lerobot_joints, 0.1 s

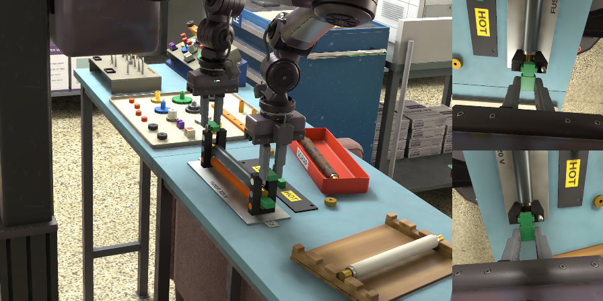R joints 89 41 -119 118 -64 -14 74, 356 -156 106, 0 0 -100, 100 -1 0, 21. L joints 89 40 -119 117 -64 -14 74, 357 149 106, 0 0 -100, -100 0 0, 21. Torso joints 930. Base. Camera -332 -1357 706, 41 83 -37, 91 -41 6
{"right_j1.pos": 89.3, "right_j2.pos": 40.9, "right_j3.pos": -119.3, "right_j4.pos": 117.9, "right_j5.pos": -63.5, "right_j6.pos": -14.2, "right_j7.pos": 74.3, "right_grip.pos": 19, "left_j1.pos": 88.8, "left_j2.pos": 39.6, "left_j3.pos": -118.7, "left_j4.pos": 117.3, "left_j5.pos": -63.7, "left_j6.pos": -14.1, "left_j7.pos": 74.4, "left_grip.pos": 19, "t1.pos": 930.1, "forward.pos": 0.0, "left.pos": 0.0, "turn_left.pos": 0.0}

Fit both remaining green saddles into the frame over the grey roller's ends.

{"right_j1.pos": 89.0, "right_j2.pos": 40.8, "right_j3.pos": -119.3, "right_j4.pos": 117.8, "right_j5.pos": -63.3, "right_j6.pos": -14.4, "right_j7.pos": 74.2, "right_grip.pos": 11, "left_j1.pos": 88.7, "left_j2.pos": 39.5, "left_j3.pos": -118.7, "left_j4.pos": 117.2, "left_j5.pos": -63.7, "left_j6.pos": -14.2, "left_j7.pos": 74.5, "left_grip.pos": 11, "t1.pos": 930.1, "forward.pos": 0.0, "left.pos": 0.0, "turn_left.pos": 0.0}
